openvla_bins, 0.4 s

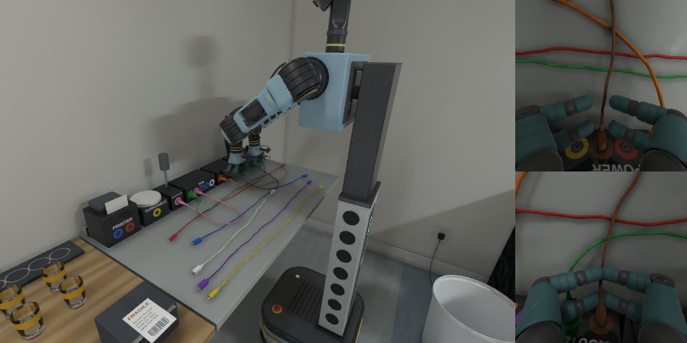R -4 -20 1427, 8 89 44, -51 42 -75, 0, tips 19 -5 109, 19 6 110, -19 9 109, -19 -9 108. L -93 32 1289, 3 93 36, -52 33 -79, 16, tips 19 16 109, 19 -16 109, -19 -16 109, -19 17 109. Base. Camera 566, 2 -92 -40

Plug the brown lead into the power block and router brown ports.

128 128 127 128 128 128 33 128 120 131 128 138 131 128 136 131 128 120 131 129 128 128 128 128 128 37 128 128 128 128 128 128 128 128 128 128 128 128 128 128 128
